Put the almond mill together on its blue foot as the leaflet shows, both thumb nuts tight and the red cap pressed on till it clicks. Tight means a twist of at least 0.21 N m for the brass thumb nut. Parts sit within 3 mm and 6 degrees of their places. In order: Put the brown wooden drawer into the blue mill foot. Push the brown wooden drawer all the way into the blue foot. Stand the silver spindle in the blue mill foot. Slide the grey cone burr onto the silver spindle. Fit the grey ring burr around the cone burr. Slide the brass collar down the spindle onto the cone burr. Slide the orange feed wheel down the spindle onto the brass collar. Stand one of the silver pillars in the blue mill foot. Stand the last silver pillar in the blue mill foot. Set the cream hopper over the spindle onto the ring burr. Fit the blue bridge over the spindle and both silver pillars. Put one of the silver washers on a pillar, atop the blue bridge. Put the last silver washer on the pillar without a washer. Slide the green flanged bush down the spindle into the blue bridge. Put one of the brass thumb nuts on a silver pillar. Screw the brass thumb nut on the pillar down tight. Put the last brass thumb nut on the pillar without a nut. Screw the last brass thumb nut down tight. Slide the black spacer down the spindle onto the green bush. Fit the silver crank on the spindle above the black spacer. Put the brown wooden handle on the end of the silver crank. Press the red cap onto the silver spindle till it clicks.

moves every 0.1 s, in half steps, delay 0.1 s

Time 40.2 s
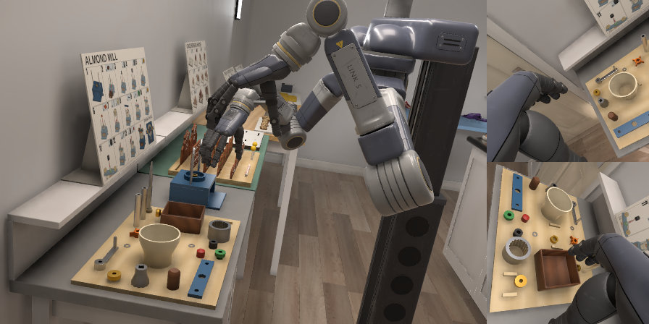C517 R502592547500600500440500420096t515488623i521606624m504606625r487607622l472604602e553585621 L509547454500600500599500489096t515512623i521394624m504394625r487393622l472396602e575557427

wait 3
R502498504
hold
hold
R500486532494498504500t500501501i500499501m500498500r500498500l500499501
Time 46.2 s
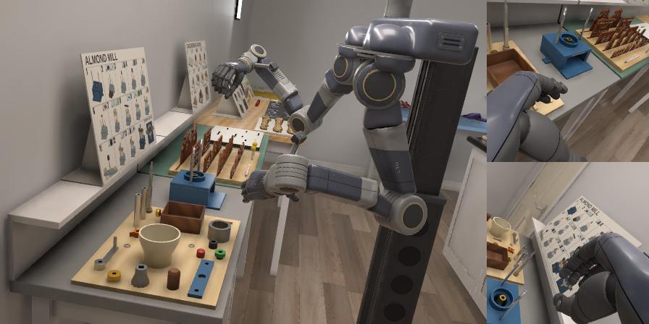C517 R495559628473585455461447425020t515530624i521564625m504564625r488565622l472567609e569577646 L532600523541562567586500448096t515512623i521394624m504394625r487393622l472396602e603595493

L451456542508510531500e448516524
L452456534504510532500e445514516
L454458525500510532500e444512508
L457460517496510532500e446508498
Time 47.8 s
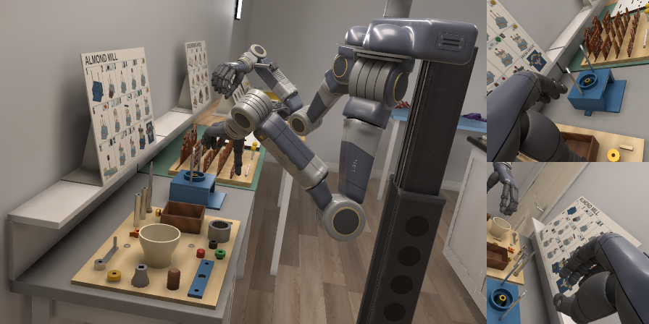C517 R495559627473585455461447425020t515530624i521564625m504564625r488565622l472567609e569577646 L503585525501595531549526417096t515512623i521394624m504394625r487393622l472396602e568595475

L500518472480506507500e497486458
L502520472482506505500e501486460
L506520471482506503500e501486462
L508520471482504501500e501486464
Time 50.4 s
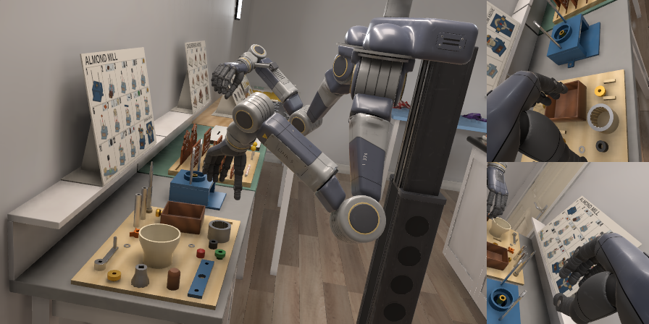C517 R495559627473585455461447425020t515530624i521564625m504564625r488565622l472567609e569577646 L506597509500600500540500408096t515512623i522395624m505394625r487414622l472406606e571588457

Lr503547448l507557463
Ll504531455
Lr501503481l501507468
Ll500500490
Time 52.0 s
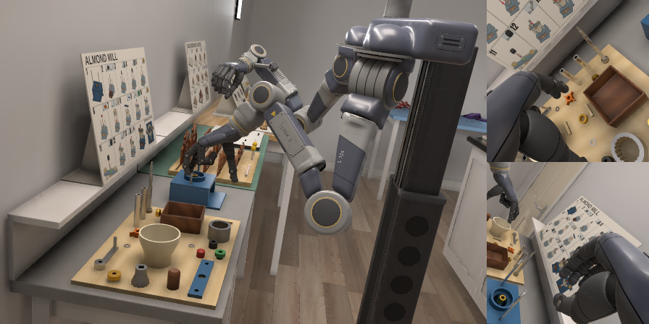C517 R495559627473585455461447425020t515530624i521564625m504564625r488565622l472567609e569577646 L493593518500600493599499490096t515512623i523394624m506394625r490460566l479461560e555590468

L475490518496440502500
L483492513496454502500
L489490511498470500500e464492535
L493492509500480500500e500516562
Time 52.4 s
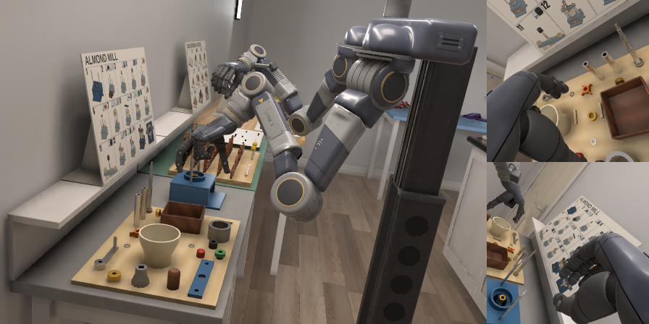C517 R495559628473585455461447425020t515530624i521564625m504564625r488565622l472567609e569577646 L489591521502600491597500525096t515512623i523394624m506394625r490460566l479461560e541586476

L492494507500482502500e529534590
L496498504498482500500e539532599
L496500502498482498500e532520586
L494500502498480500500e523508575
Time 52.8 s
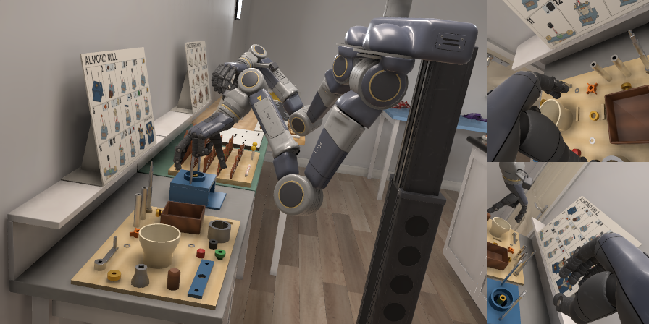C517 R495559628473585455461447425020t515530624i521564625m504564625r488565622l472567609e569577646 L487590523504600492592499539096t515512623i523394624m506394625r490460566l479461560e548592495

L490498503498474500500e516500579
L488496505498468500500e510492583
L489496509498466498500e506486582
L485492511498458498500e500474588
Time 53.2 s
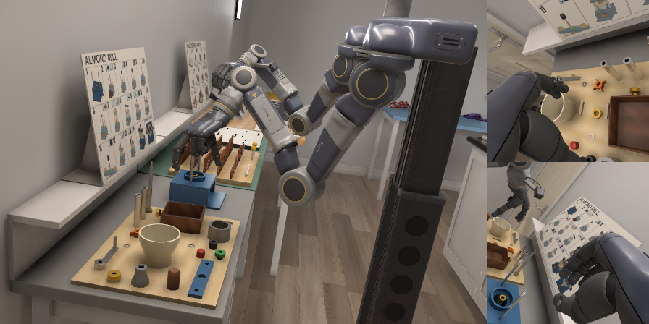C517 R495559628473585455461447425020t515530624i521564625m504564625r488565622l472567609e569577646 L484590524507599491581499559096t515512623i523394624m506394625r490460566l479461560e551591513

L479490514496448498500e493458601
L475492516496442498500e488444605
L475492516498438498500e481432598
L475490514498438498500e474420588
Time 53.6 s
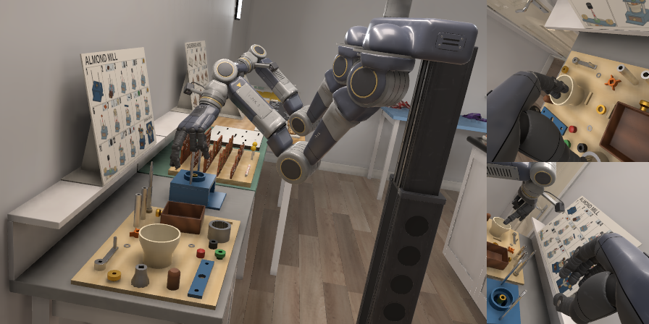C517 R495559628473585455461447425020t515530624i521564625m504564625r488565622l472567609e569577646 L479588528513599493549500587096t515512623i523394624m506394625r490460566l479461560e549579535

L477490514498440496500e468410579
L479492512500446496500e466408563
L483492509500454498500e467416542
L490494505500470500500e476442524
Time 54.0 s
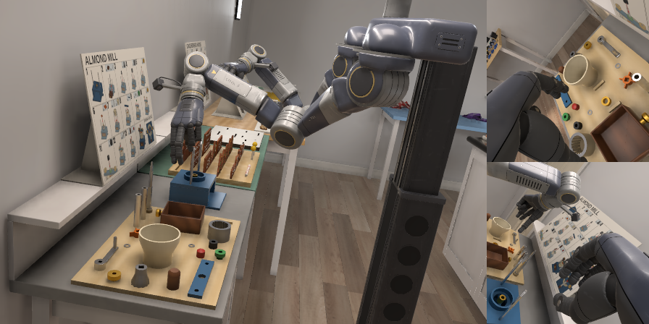C517 R495559628473585455461447425020t515530624i521564625m504564625r488565622l472567609e569577646 L474586532517598499509500600096t515512623i523394624m506394625r490460566l479461560e542560549

L498496500
L502498498500498500500
hold
hold
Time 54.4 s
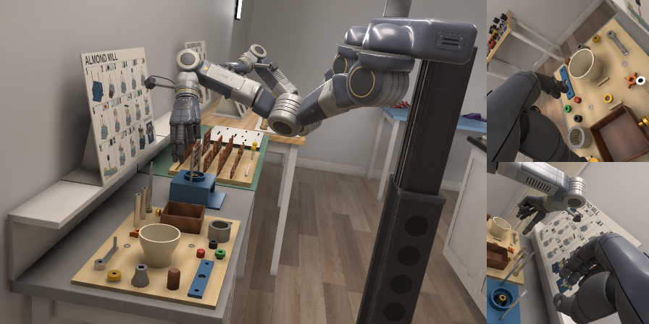C517 R495559628473585455461447425020t515530624i521564625m504564625r488565622l472567609e569577646 L474586532518598500504500600096t515512623i523394624m506394625r490460566l479461560e541557550

R502504498 L502504498
R502514498e502512506 L502516498e498516500
R502530498e503528508 L502530498e498532500
R502542498e500540502 L502542498e498542500
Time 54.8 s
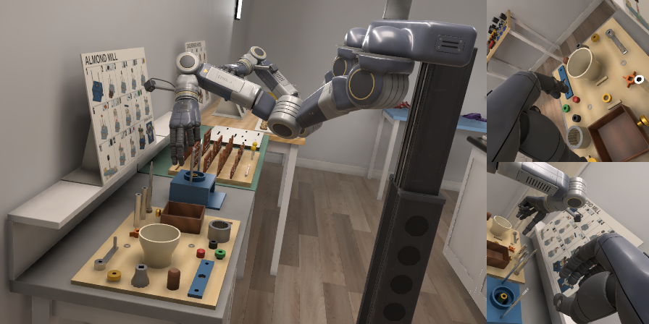C517 R495563628473585455461447425020t515530624i521564625m504564625r488565622l472567609e570581647 L474590532517598500504500600096t515512623i523394624m506394625r490460566l479461560e541561550

R502550498e500546496 L502550498e500544498
R502548496e500544496 L502550496e500544498
R502540496e498540500 L502542496e498540498
R504538498e498540500 L502538498e498540498
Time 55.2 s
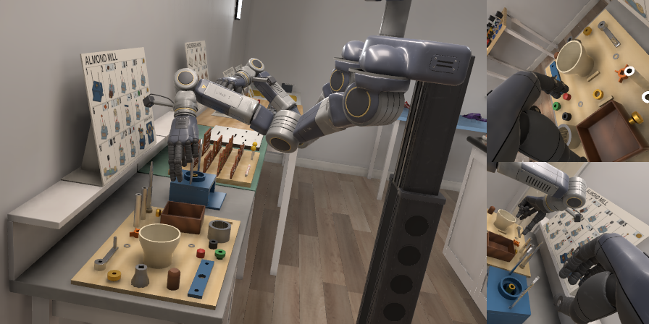C517 R495574628473585455461447425020t515530624i521564625m504564625r488565622l472567609e570591646 L474601532517598500504500600096t515512623i523394624m506394625r490460566l479461560e541571550

R504540498e498540500 L504538498e498540500
R502540498e498540500 L504540498e498540500
R502538498e498538502 L502540498e498540500
R502532498e496536504 L502534498e496538500
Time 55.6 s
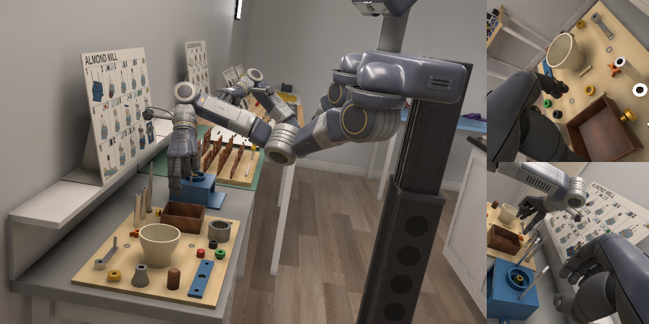C517 R495583628473585455461447425020t515530624i521564625m504564625r488565622l472567609e570600646 L474610532517598500504500600096t515512623i523394624m506394625r490460566l479461560e541580550

R502522498e494530506 L502522498e496530502
hold
L502500498
hold
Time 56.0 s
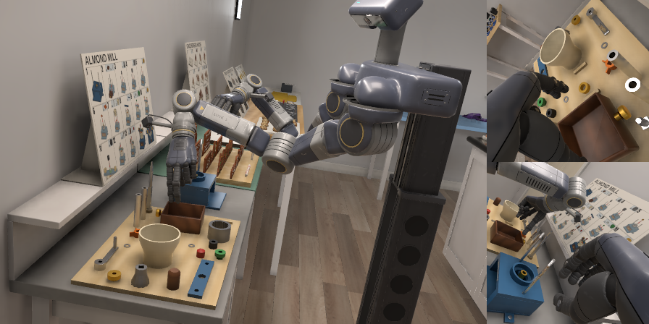C517 R495586628473585455461447425020t515530624i521564625m504564625r488565622l472567609e570604647 L474612532517598500504500600096t515512623i523394624m506394625r490460566l479461560e541584550

hold
hold
L506524496e508504503
L508546493e519508507
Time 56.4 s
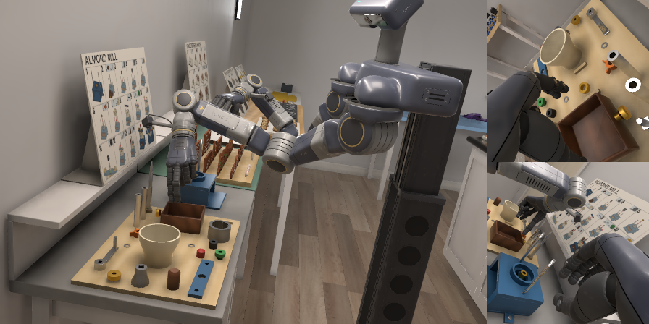C517 R495586628473585455461447425020t515530624i521564625m504564625r488565622l472567609e570604647 L474615532517598500504500600096t515512623i523394624m506394625r490460566l479461560e542584550

L508550495e517506507
L506544498498500500500e512502505
L504538498e508504501
L502530498e502504498
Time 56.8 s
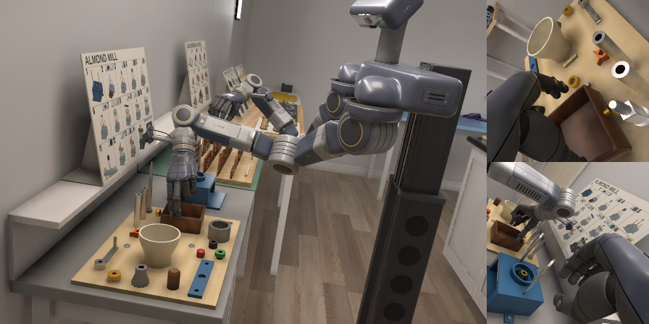C517 R495586628473585455461447425020t515530624i521564625m504564625r488565622l472567609e570604647 L475625531518598499504500600096t515512623i523394624m506394625r490460566l479461560e545586551

L502516498
hold
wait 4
L500498496
Lt500499500
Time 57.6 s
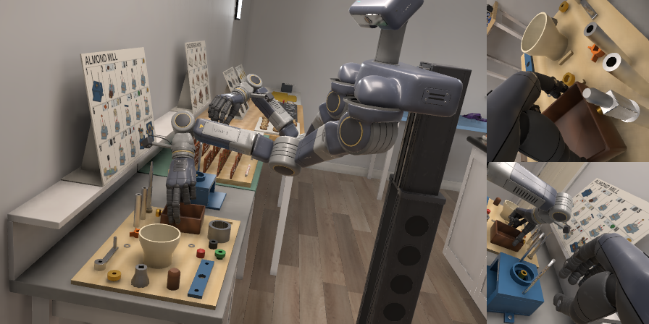C517 R495586628473585455461447425020t515530624i521564625m504564625r488565622l472567609e570604647 L475627531518598499504500600096t515513623i523394624m506394625r490460566l479461560e545586551

hold
hold
Lt501499501
Lt500496502i500508501m500505500
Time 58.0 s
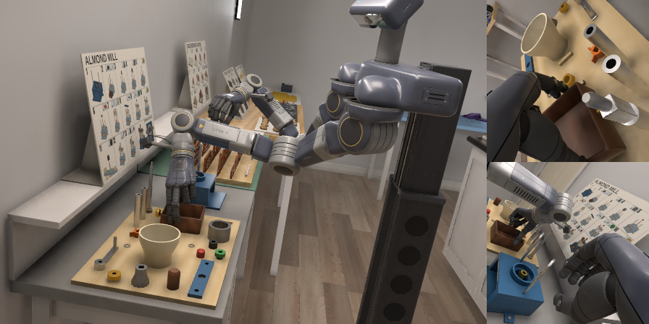C517 R495586628473585455461447425020t515530624i521564625m504564625r488565622l472567609e570604647 L475627531518598499504500600096t515513622i523394624m506394625r490460566l479461560e545586551

hold
Lt500499501m500505500
Li500499500m500505500
Lm500505500
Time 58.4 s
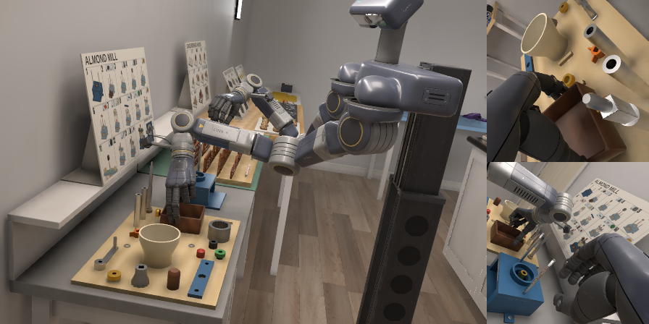C517 R495586628473585455461447425020t515530624i521564625m504564625r488565622l472567609e570604647 L474627531518598499504500600096t515512623i523400625m506399625r490460566l479461560e545586551

Lt500495502i500503501m500501500
Lt499486503i500508501m500504500r500499499l500500499
Lt499478504i500511502m500508501r500500497l500500497
Lt500472504i500513502m500512501
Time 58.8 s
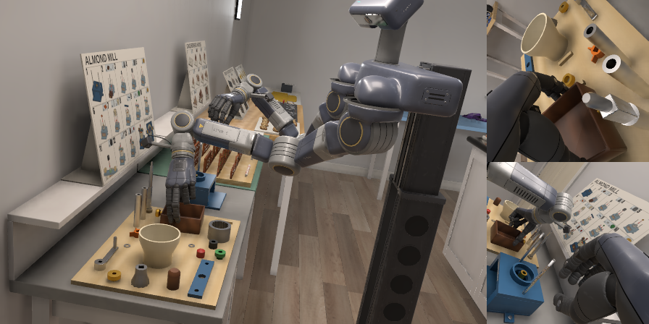C517 R495586628473585455461447425020t515530624i521564625m504564625r488565622l472567609e570604647 L475627531518598499504500600095t515511623i523400625m506400625r490460566l479461560e545586551

Lm500512500r500500497l501500497
Lt501475503i499514502r500500497l501499497
Lr500500497
Lr500500497l500500498
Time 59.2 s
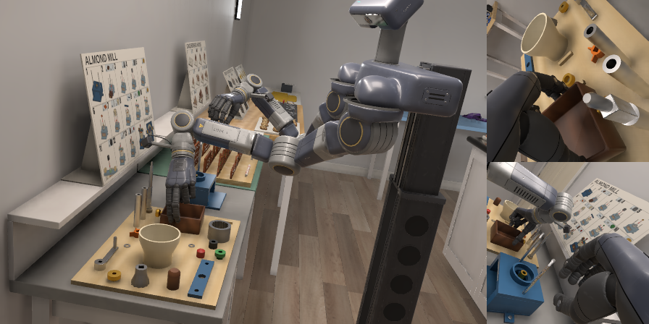C517 R495586628473585455461447425020t515530624i521564625m504564625r488565622l472567609e570604647 L475627531518598499504500600093t515508624i524400625m506401625r490460562l479461555e545586551

Lr500500497l500500498
hold
L502486498r500499498l500499498
L502460498e499476512
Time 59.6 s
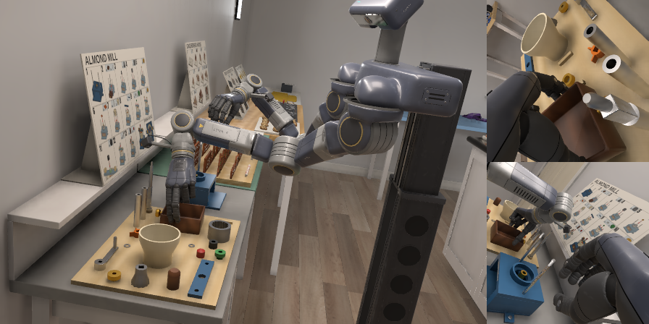C517 R495586628473585455461447425020t515530624i521564625m504564625r488565622l472567609e570604647 L475626531518598499504500600093t515508624i524400625m506401625r491460558l479460553e545586551

L512438497500504502500e510462527
L528430494500508502500t501475503r499499499l500499499e526472530
L546432493500516500500e542492525
L558438492500524498500e556508520
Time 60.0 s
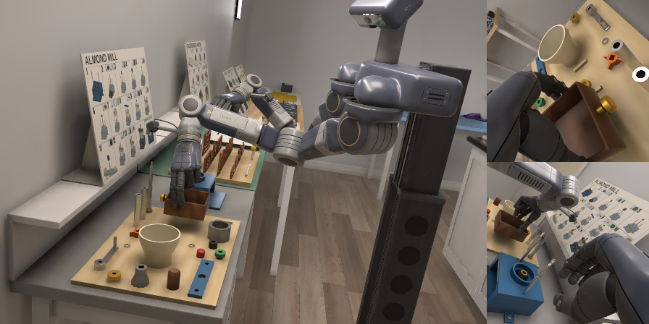C517 R495586628473585455461447425020t515530624i521564625m504564625r488565622l472567609e570604647 L480612530517599498511500599093t515508624i524400625m506401625r490459557l478459551e551581557

L554454492500536500500r500499499l500499499e561518514
L536476495500550500500e561528506
L522492498498558500500e556532498
L518496499498560500500e554532494
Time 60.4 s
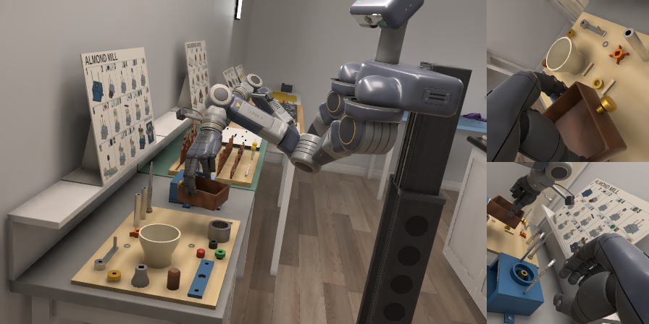C517 R495586628473585455461447425020t515530624i521564625m504564625r488565622l472567609e570604647 L488606530515599492545500590093t515508624i524400625m506401625r490458556l478458551e565586559

L518496499500560498500e552530492
L520498499500560500500e549530488
L520500499500560500500e547530485
L518500501500560500500e539526483
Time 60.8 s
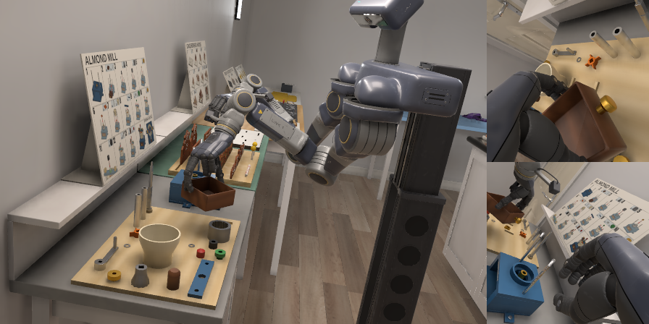C517 R495586628473585455461447425020t515530624i521564625m504564625r488565622l472567609e570604647 L492605529510599486580500560093t515508624i524400625m506401625r490458556l478458551e576593556

L516500501500560500500e531524484
L514500501500562500500e525522484
L514500503500562500500e519518487
L516500503500560500500e513516487
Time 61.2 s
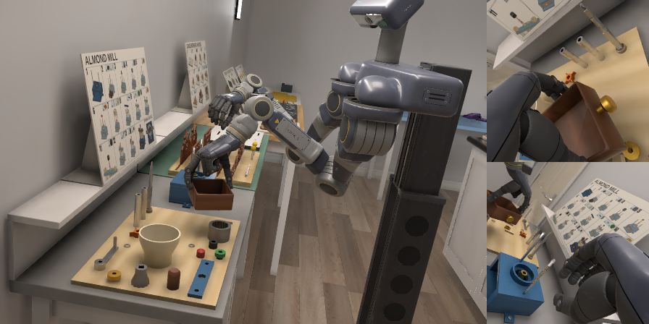C517 R495586628473585455461447425020t515530624i521564625m504564625r488565622l472567609e570604647 L494606530503599483599500517093t515508624i524400625m506401625r490458556l478458551e582598552

L523500508500560500500e513516485
L531502518500560500500e517516485
L540504527500560500500
L543506537500560500500t502476503r500499500
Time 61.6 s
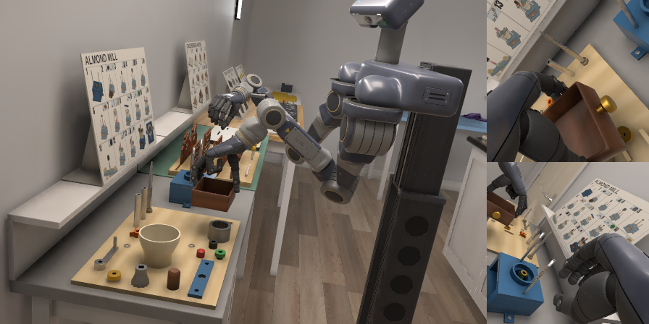C517 R495586628473585455461447425020t515530624i521564625m504564625r488565622l472567609e570604647 L500606534495598483596500471093t515508624i524400625m506401625r490458556l478458551e586602548

L543508545500560500500
L542508549500560498500
L540508551500560498500e508506493
L536508552502562500500e504502496
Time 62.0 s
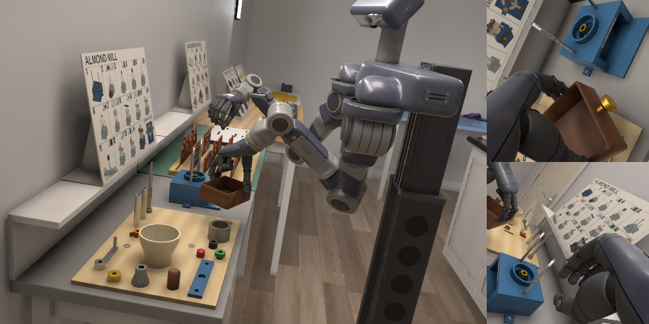C517 R495586628473585455461447425020t515530624i521564625m504564625r488565622l472567609e570604647 L508608544489598486577500436093t516508624i524400625m506401625r490457556l478458551e589605544

L534508550502562500500t499476503e496504496
L529510546500560498500e488502499
L525512546500560498500e482500503
L521512547502560498500e478500506
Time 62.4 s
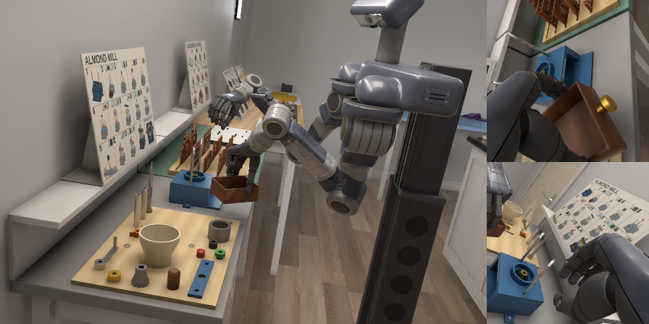C517 R495586628473585455461447425020t515530624i521564625m504564625r488565622l472567609e570604647 L515611557484598494533500406093t516508624i524400625m506401625r490457556l478458551e588606543

L518518555502552500500e488500503
L513528571502536500500e504500500
L508538582500524500500e512500497
L500542584500518500500e506498500
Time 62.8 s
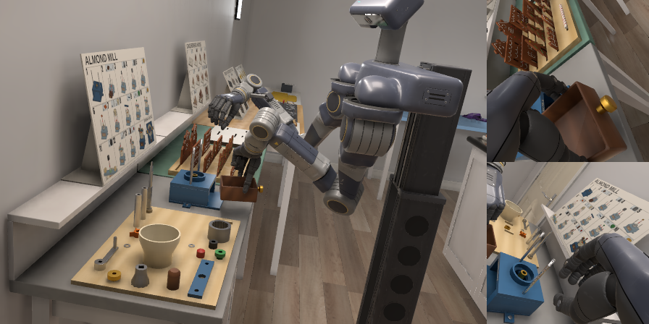C517 R495586628473585455461447425020t515530624i521564625m504564625r488565622l472567609e570604647 L518617573483599499503500400093t516508624i524400625m506401625r490457556l478458551e587606543

L493542569502512500500e500500502
L491538541502506502500e498502498
R502498496 L491526517502502502500
L496510504
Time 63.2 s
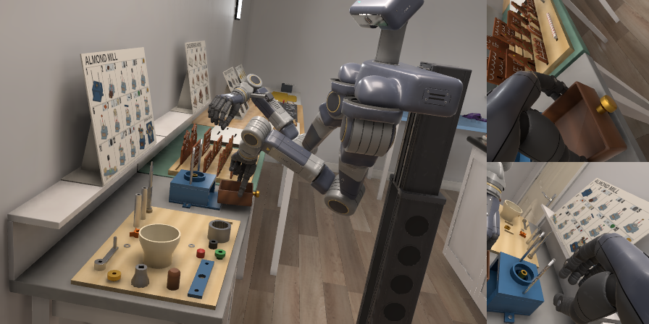C517 R495586628473585455461447425020t515530624i521564625m504564625r488565622l472567609e570604647 L516625583483599501496500400093t516508624i524400625m506401625r490457556l478458551e587607543

hold
hold
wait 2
L500500498
L498500500500502502500
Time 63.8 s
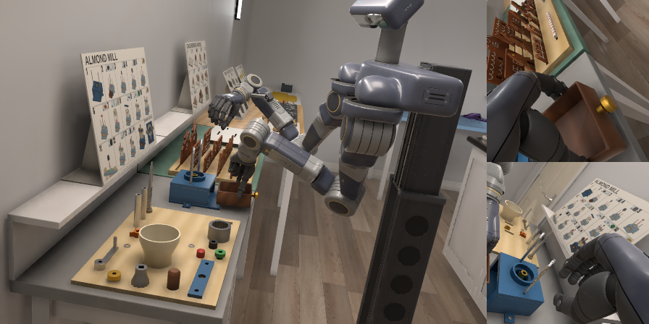C517 R495586628473585455461447425020t515530624i521564625m504564625r488565622l472567609e570604647 L516626584483598501497500400093t516508624i524400625m506401625r490457556l478458551e587607543

L496502500
L496502500
L496500502
L496500502500500502500
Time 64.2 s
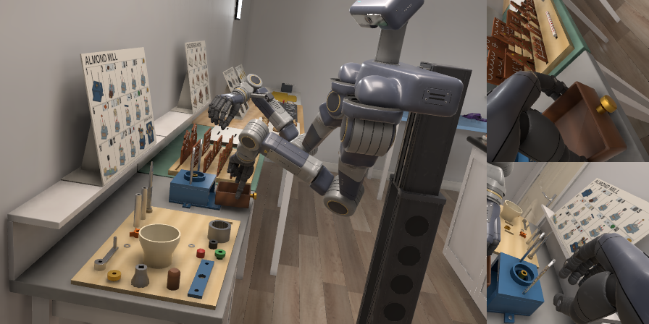C517 R495586628473585455461447425020t515530624i521564625m504564625r488565622l472567609e570604647 L515626584482598501496500400093t516508624i524400625m506401625r490457556l478458551e586607543

L496502500
L496502500498502502500
L494500500
L492500499
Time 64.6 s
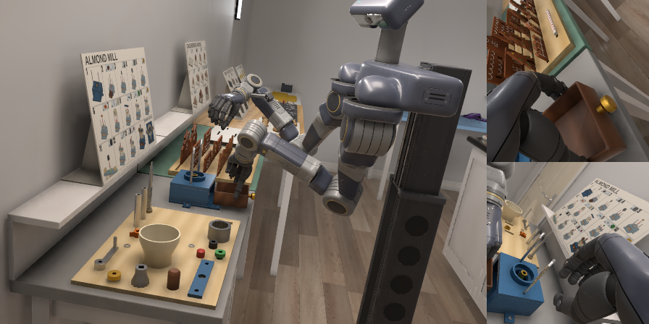C517 R495586628473585455461447425020t515530624i521564625m504564625r488565622l472567609e570604647 L513627585481598500495499400093t516508624i524400625m506401625r490457556l478458551e585606543

L492500499t499477503i499515502
L494500500
L498498502
L500498506
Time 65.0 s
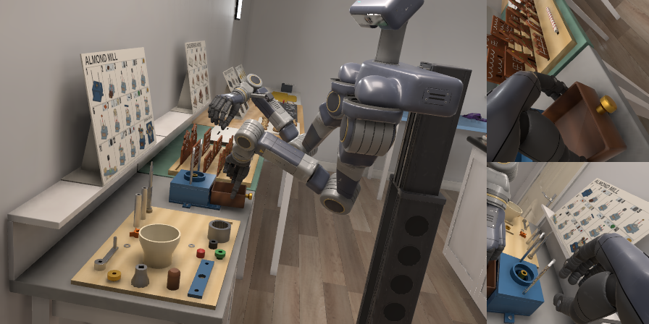C517 R495586628473585455461447425020t515530624i521564625m504564625r488565622l472567609e570604647 L512627585481598500495499400093t515508624i524401625m506401625r490457556l478458551e584606544

L500498504
L496498500
L492498499502502500500
L488498497502504500500
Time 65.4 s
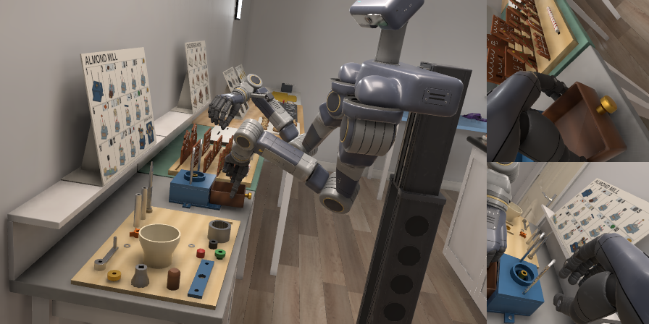C517 R495586628473585455461447425020t515530624i521564625m504564625r488565622l472567609e570604647 L511627586481598500495499400093t515509624i524401625m506401625r490457556l478458551e584606545

L492498497
hold
hold
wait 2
L484498497500504500500
